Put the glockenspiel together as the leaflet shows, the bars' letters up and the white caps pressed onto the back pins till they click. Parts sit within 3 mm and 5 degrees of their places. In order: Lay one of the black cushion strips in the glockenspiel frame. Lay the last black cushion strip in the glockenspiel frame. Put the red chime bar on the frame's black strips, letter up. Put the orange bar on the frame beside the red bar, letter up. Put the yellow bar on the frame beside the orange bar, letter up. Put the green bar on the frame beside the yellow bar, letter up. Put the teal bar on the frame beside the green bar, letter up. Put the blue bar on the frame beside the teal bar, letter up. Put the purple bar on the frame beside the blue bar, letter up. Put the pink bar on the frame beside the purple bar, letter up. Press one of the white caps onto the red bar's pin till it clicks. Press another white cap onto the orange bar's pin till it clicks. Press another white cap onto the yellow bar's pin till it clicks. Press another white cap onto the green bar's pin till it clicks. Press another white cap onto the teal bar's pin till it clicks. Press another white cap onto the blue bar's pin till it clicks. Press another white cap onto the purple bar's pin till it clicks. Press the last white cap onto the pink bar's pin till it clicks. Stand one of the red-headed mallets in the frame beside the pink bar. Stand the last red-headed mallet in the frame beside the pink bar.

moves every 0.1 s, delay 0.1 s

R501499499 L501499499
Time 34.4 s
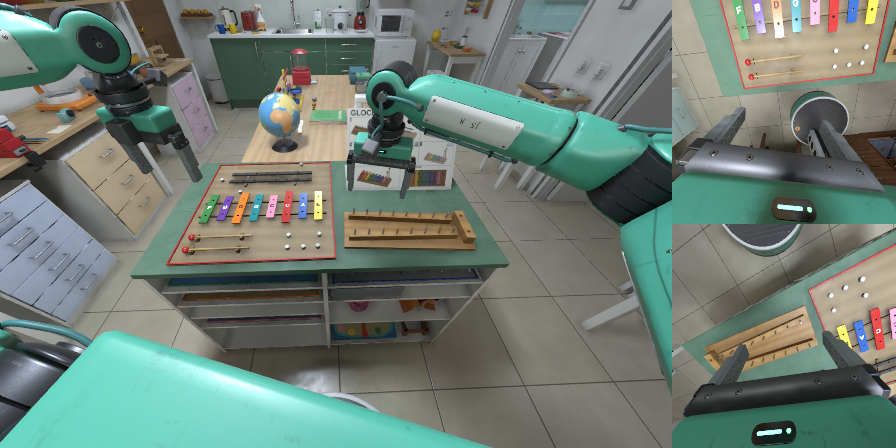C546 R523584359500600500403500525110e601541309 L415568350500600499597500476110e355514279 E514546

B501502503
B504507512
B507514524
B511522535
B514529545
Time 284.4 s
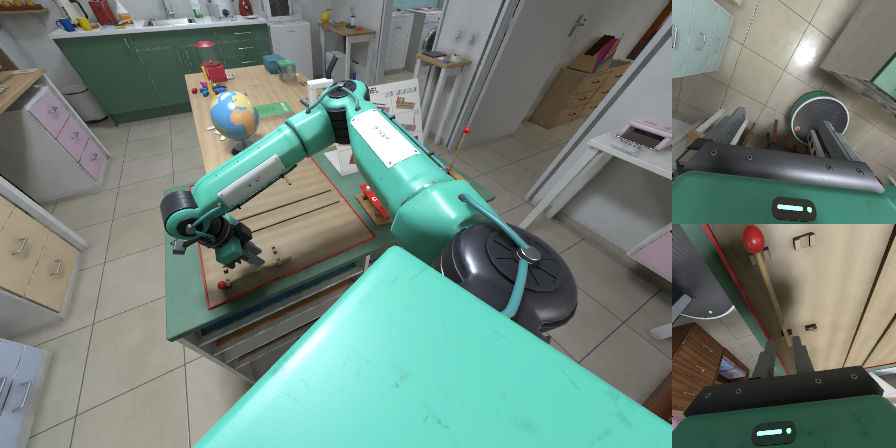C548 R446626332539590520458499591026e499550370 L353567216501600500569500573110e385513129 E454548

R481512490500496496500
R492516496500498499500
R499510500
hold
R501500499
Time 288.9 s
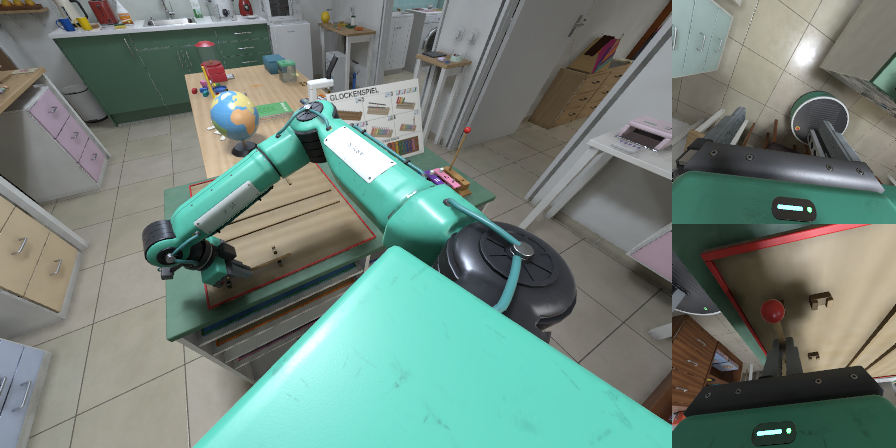C548 R442632330542588522454500589007e494553367 L353567216501600500569500573110e385513129 E454548

R527468513499505506500
R537474519498507509500
R541480521498507511500
R543481521498507511500
R543481521498507510500
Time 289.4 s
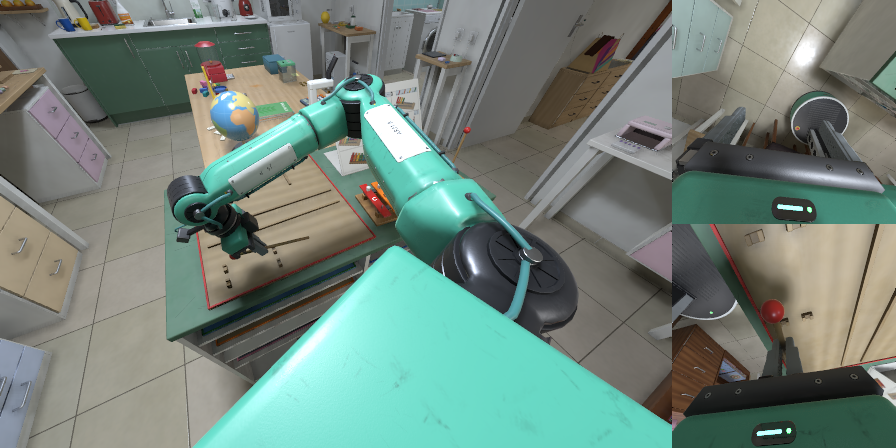C548 R458617338529594516464496593007e525546377 L353567216501600500569500572110e385513129 E454548

R543482521498508510500e575495504
R542482521498508510500e576497498
R542482521498507510500e575501491
R541482521498507510500
R542481522498507511500
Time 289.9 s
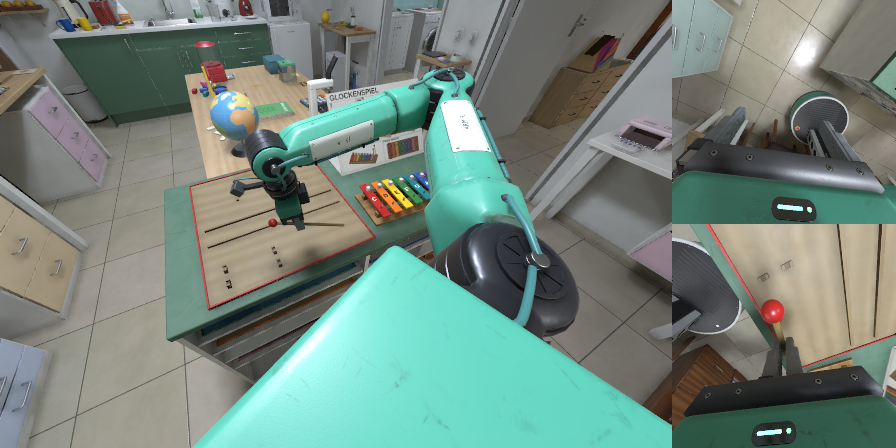C548 R481607350511599509479493597007e568545374 L352567216501600500569500573110e384513129 E454548

R542481521498507511500
R542481521498507510500
R541482521498507510500
R542483523498508510500
R543484523498508510500
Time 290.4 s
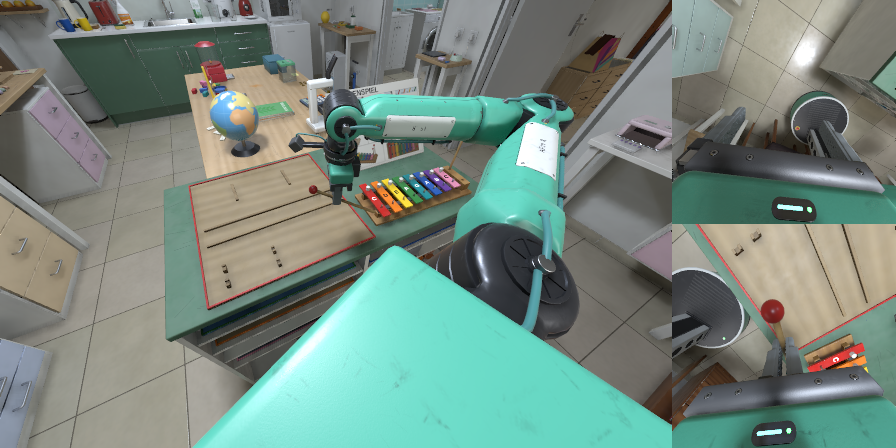C548 R504597363490599505494495600007e605554354 L352566217501600500569500573110e384513129 E454548

R542485522499507511500
R543487523499507511500e537521456
R543489523498508510500e529522460
R543490523498508511500e523521462
R544491524499508511500e520520463
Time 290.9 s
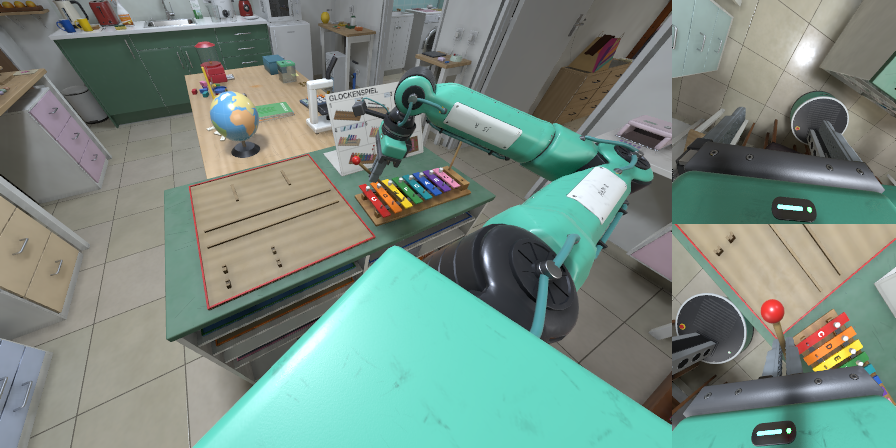C548 R528590376471595504509499600007e624567330 L352567217501600500569500573110e384513129 E454548

R544493524502508511500e516519465
R545495525504508511500e513518467
R545496525505508510500e510518470
R545497526505508510500e508518472
R544499525505508511500e504517477
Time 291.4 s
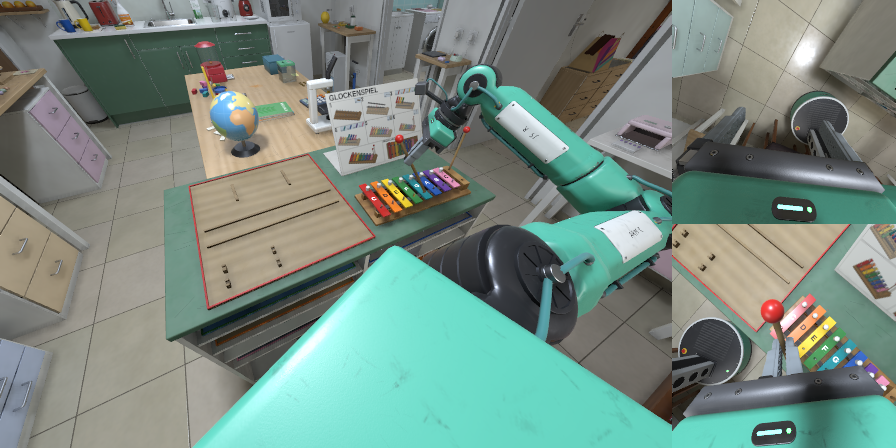C548 R553587390452587514524498597007e631577313 L352567217501600500569500573110e384513129 E454548

R544501525505508511500e502517481
R545503525505508510500e501516484
R546504525505508510500e499515489
R546504525504508510500e498514492
R545504525504508511500e497513496
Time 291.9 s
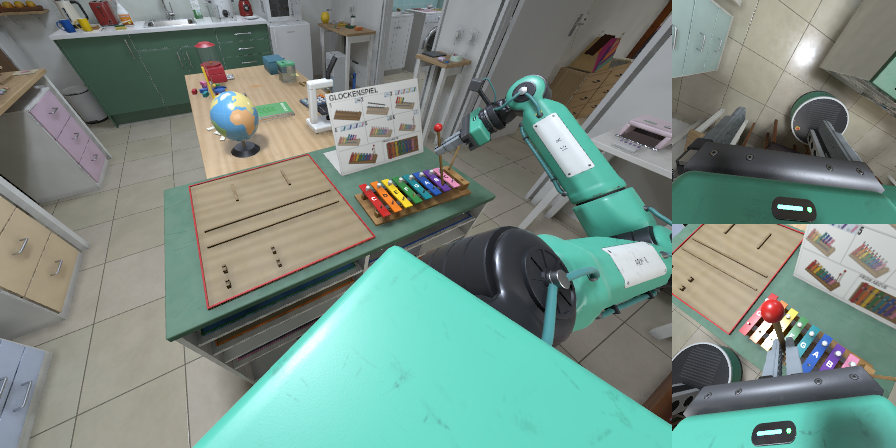C548 R578589404438573529539496592007e631586305 L352567217501600500569500573110e384513130 E454548

R545505525505509511500e496512500
R545505524505508510500e495511503
R545504524504508510500e494509508
R544504524504508510500e494506511
R540504522504508509500e494505512
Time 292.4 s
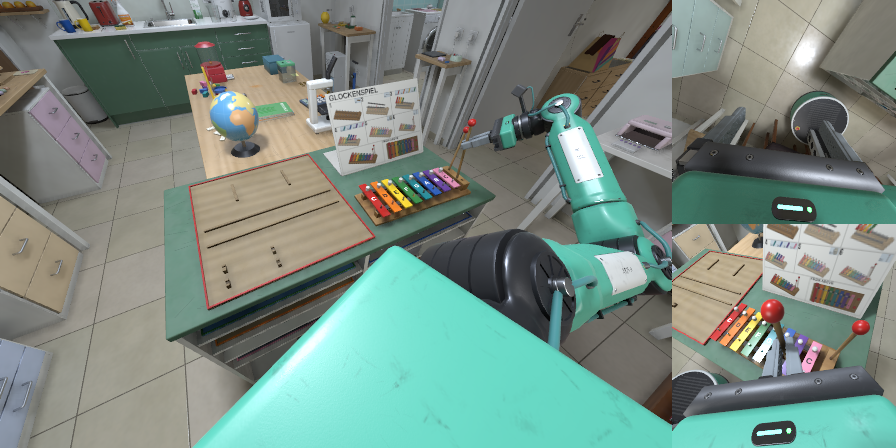C548 R603592418430557544553499585007e628591308 L352567217501600500569500573110e384513130 E454548

R534506519504507508500
R520511511
R509514504501502501500
R503509501
hold
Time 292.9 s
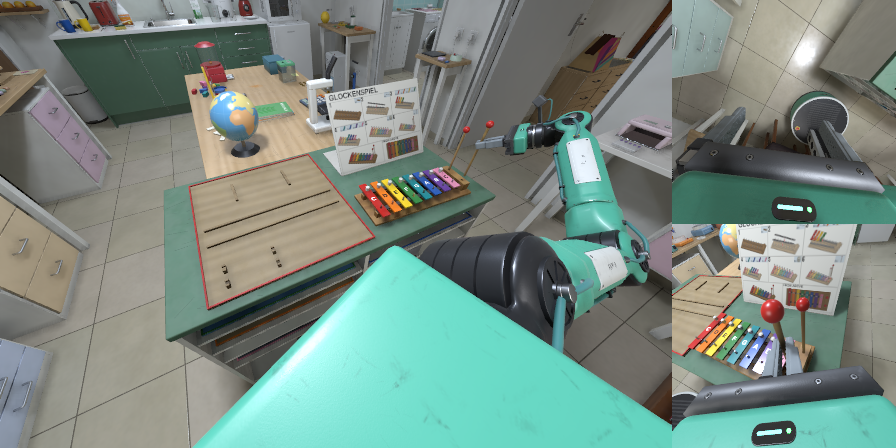C548 R616599425429547552560501580007e626593311 L352567217501600500569500573110e384513129 E454548

hold
hold
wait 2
R499498498
R499498497
hold
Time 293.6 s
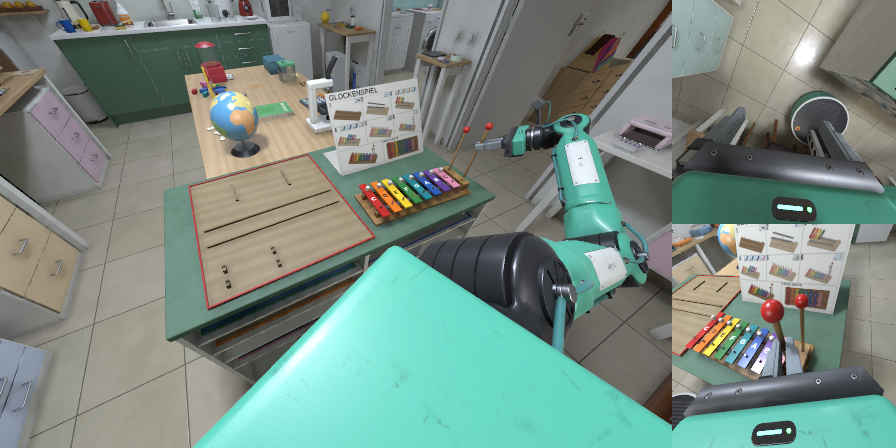C548 R615598425429548552560501580007e626593311 L352567217501600500569500573110e384513129 E454548

hold
hold
R500502499
R499504499
R500503498
hold
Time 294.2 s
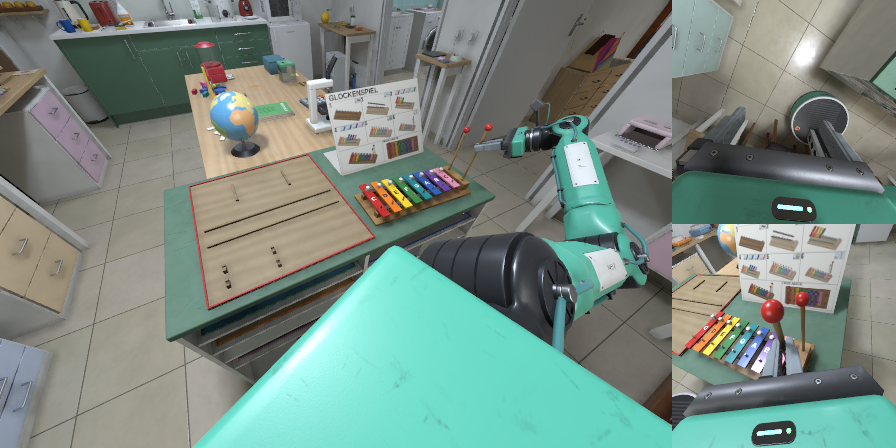C548 R615600425429548552560501580007e626594310 L352567217501600500569500573110e384513130 E454548

hold
R500498499
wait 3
R500501499
R500503499
R500504499
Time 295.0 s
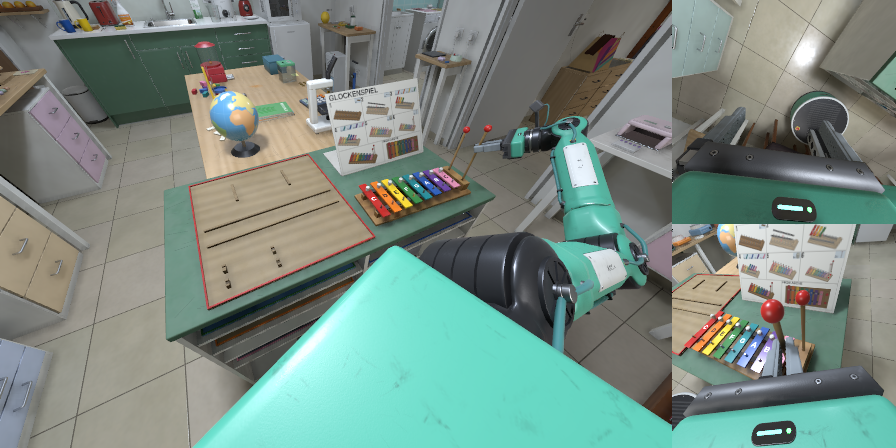C548 R615601425429548552560501580007e626594310 L352567217501600500569500573110e384513130 E454548

R500504499
R500503499
R500504498
R500504498
R500504499
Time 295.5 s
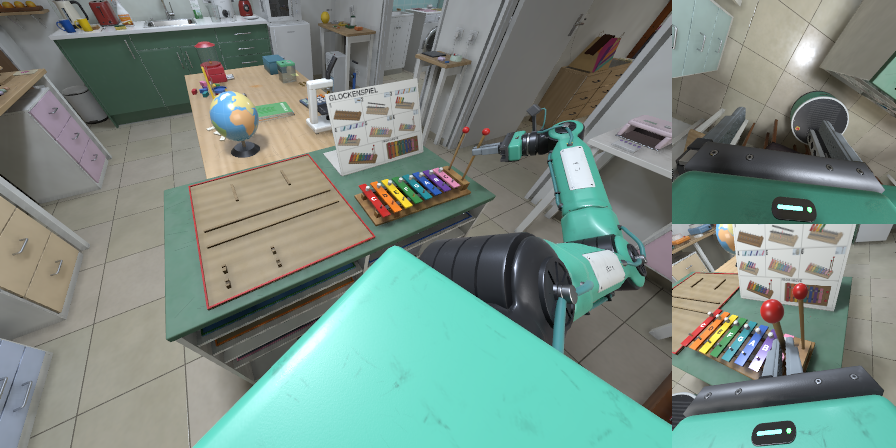C548 R615603425429548553560500580007e626595310 L352567217501600500569500573110e384513130 E454548

R500504499
R500504499e497505501
R500503498
R500503499
R500504499
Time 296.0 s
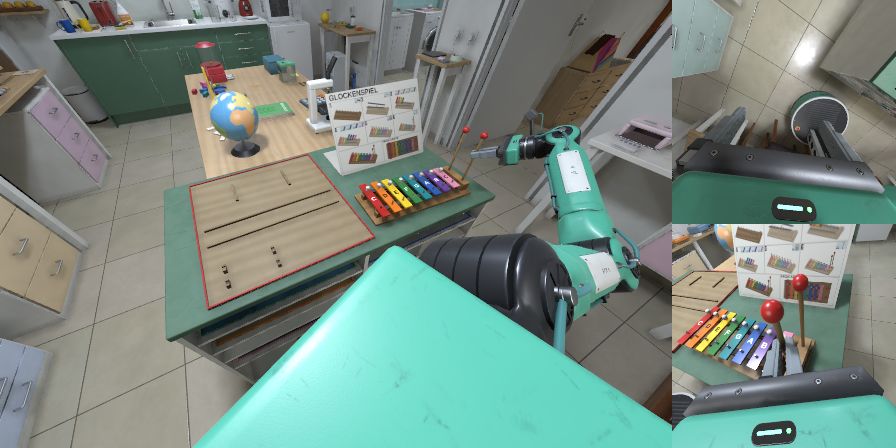C548 R615606425429548553560500580007e625597310 L352567217501600500569500573110e384513129 E454548

R500504499
R500504498
R500504498
R500504499
R500503499
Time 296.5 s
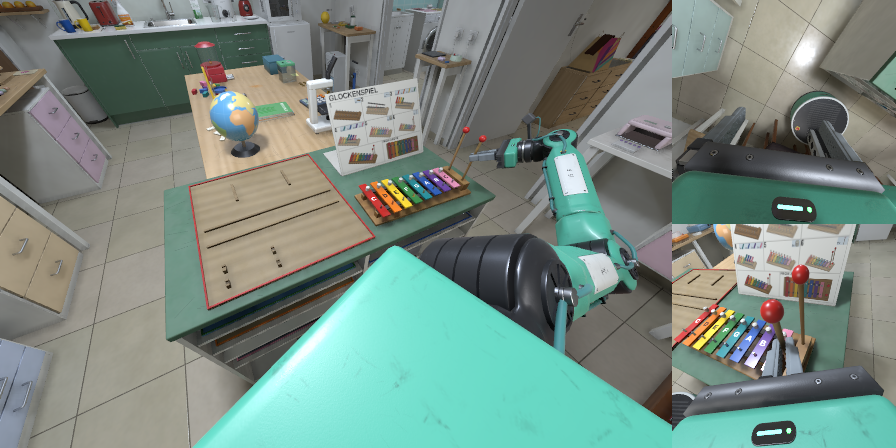C548 R615609425429548552560500580007e624597310 L352567217501600500569500573110e383513130 E454548

R500499499
hold
hold
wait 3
R500499498500500500519
hold
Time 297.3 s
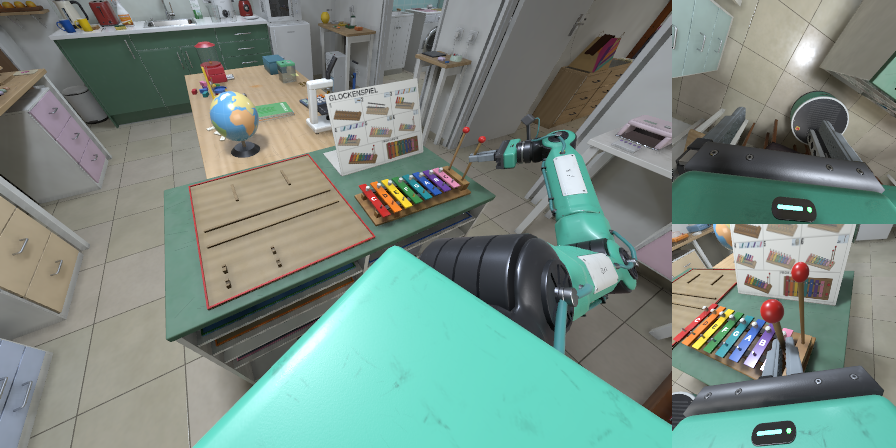C548 R615609425429548552560500580021e624597309 L352567217501600500569500573110e384513130 E454548

hold
hold
hold
hold
hold
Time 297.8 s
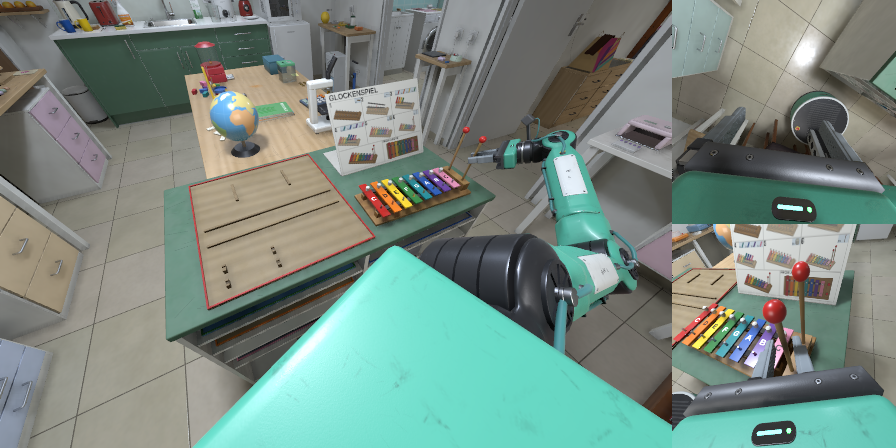C548 R615609425429548552560500580026e624597309 L352567217501600500569500573110e384513130 E454548

hold
hold
hold
hold
hold
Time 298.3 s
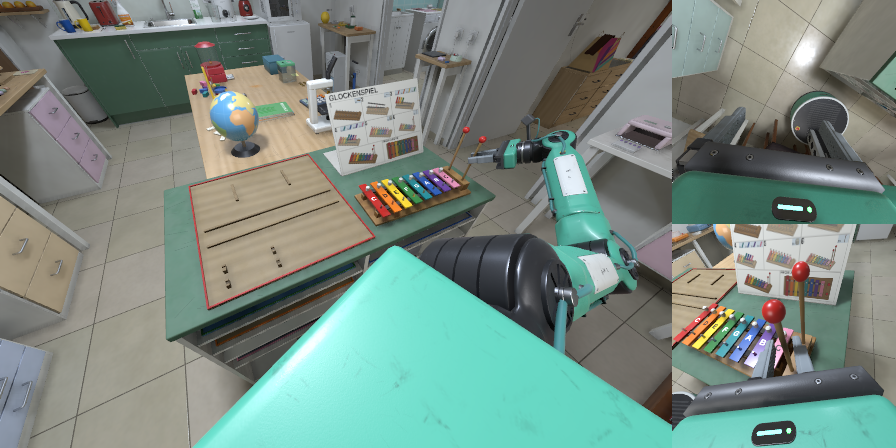C548 R615609425429548552560500580026e624597309 L352567217501600500569500573110e384513130 E454548

R511497492
R521494484501500501540
R527489479
R528485478
R522484482e505494494
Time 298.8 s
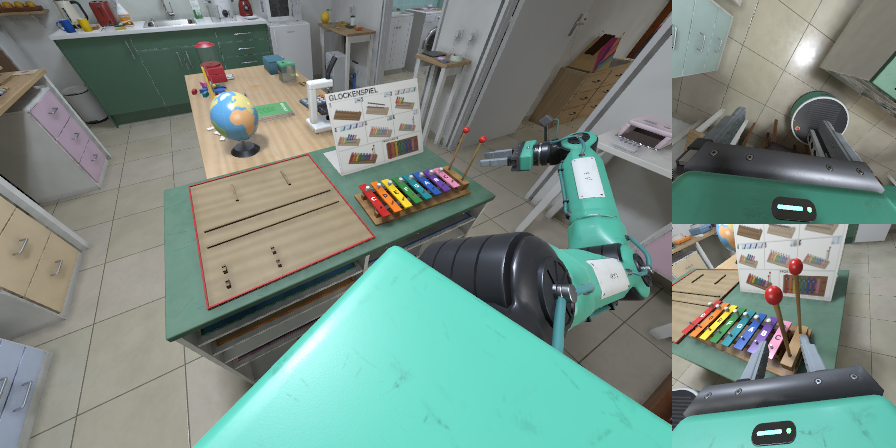C548 R626605417429547553560500580066e627595305 L352567217501600500569500573110e383513130 E454548

R516486487e503495497
R509491493e502496499
hold
hold
hold
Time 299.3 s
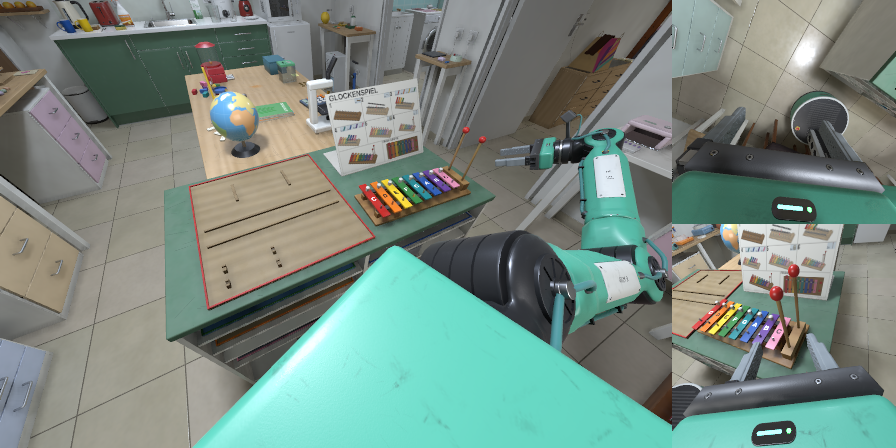C548 R630602414429547553560500580066e628594304 L352567217501600500569500573110e383513130 E454548

hold
hold
hold
hold
hold
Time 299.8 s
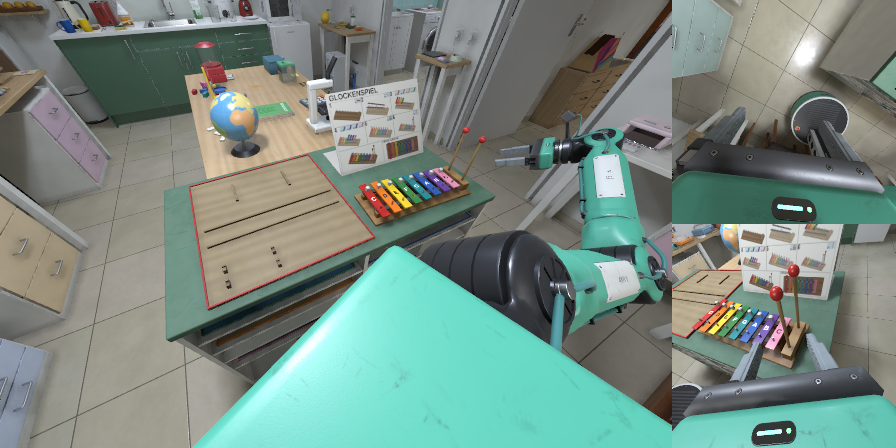C548 R630602414429547553560500580066e628594304 L352567217501600500569500573110e383513130 E454548

done
